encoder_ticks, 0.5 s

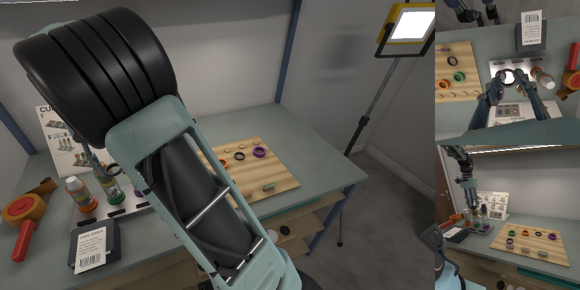R joints -42 30 -22 82 11 70 9, 514 238 245, -1 -1 -100, -16 99 -1, 49. Torso joints 396. Base. Camera -1 104 691, 71 -27 -65, -36 -93 0
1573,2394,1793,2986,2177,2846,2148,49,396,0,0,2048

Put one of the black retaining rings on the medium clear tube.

1602,2534,1810,2756,2208,2933,2173,39,396,0,0,2048
